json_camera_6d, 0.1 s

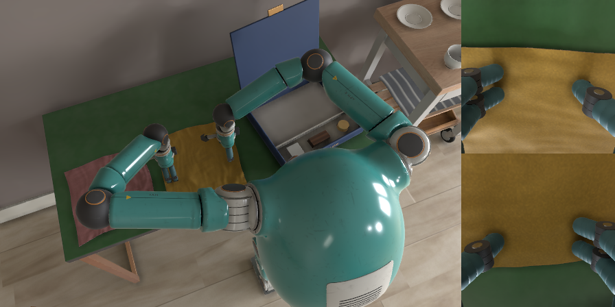R -14 -16 1269, 2 43 90, -26 -87 42, 61, tips 0 -40 145, 12 39 147, -12 39 146. L -214 53 1244, 3 45 89, -26 -86 45, 61, tips 0 40 145, 12 -39 147, -12 -39 147. Base. Camera 1151, -2 -44 -90
{"right": {"position": [-0.014, -0.016, 1.269], "rotation": [-0.966, 0.240, -0.092, -0.256, -0.872, 0.417], "gripper": 0.061, "thumb": [0.000, -0.040, 0.145], "index": [0.012, 0.039, 0.147], "middle": [-0.012, 0.039, 0.146]}, "left": {"position": [-0.214, 0.053, 1.244], "rotation": [-0.965, 0.247, -0.094, -0.262, -0.856, 0.445], "gripper": 0.061, "thumb": [0.000, 0.040, 0.145], "index": [0.012, -0.039, 0.147], "middle": [-0.012, -0.039, 0.147]}, "base": [0.000, 0.000, 0.000]}

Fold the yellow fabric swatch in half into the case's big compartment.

{"right": {"position": [-0.014, -0.013, 1.276], "rotation": [-0.966, 0.240, -0.092, -0.256, -0.872, 0.416], "gripper": 0.062, "thumb": [0.000, -0.040, 0.145], "index": [0.012, 0.039, 0.147], "middle": [-0.012, 0.039, 0.146]}, "left": {"position": [-0.214, 0.056, 1.250], "rotation": [-0.964, 0.247, -0.094, -0.263, -0.857, 0.444], "gripper": 0.062, "thumb": [0.000, 0.040, 0.145], "index": [0.012, -0.039, 0.147], "middle": [-0.012, -0.039, 0.147]}, "base": [0.000, 0.000, 0.000]}
